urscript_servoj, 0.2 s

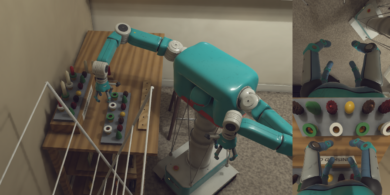R joints 95 77 -89 95 104 -81 35, 496 -366 897, 1 0 -100, 100 3 1, 56, tips 0 -34 123, 35 0 123, 0 35 123, -34 0 123. L joints 57 91 -26 135 -68 102 -27, 306 337 963, -1 1 -100, 0 -100 -1, 70, tips 0 42 123, 41 0 123, 0 -41 123, -42 0 123. Torso joints 335. Base. Camera 1087 751 2100, -45 -56 -70, -78 63 0
servoj([1.6568, 1.3354, -1.5545, 1.6623, 1.8182, -1.4103, 0.6087]) # right
rq_move(142) # right
set_thumb([0.000, -0.034, 0.123]) # right
set_index([0.035, 0.000, 0.123]) # right
set_middle([0.000, 0.035, 0.123]) # right
set_ring([-0.034, 0.000, 0.123]) # right
servoj([0.9925, 1.5898, -0.4479, 2.3526, -1.1805, 1.7814, -0.4750]) # left
rq_move(114) # left
set_thumb([0.000, 0.042, 0.123]) # left
set_index([0.041, 0.000, 0.123]) # left
set_middle([0.000, -0.041, 0.123]) # left
set_ring([-0.042, 0.000, 0.123]) # left
set_torso([0.335])
set_base([0.000, 0.000, 0.0000])

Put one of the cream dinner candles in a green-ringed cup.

servoj([1.6443, 1.4595, -1.5307, 1.6451, 1.8354, -1.4623, 0.4743]) # right
rq_move(143) # right
set_index([0.034, 0.000, 0.123]) # right
rq_move(113) # left
set_thumb([0.000, 0.042, 0.124]) # left
set_index([0.042, 0.000, 0.123]) # left
set_middle([0.000, -0.042, 0.123]) # left
set_base([0.000, 0.000, -0.0004])
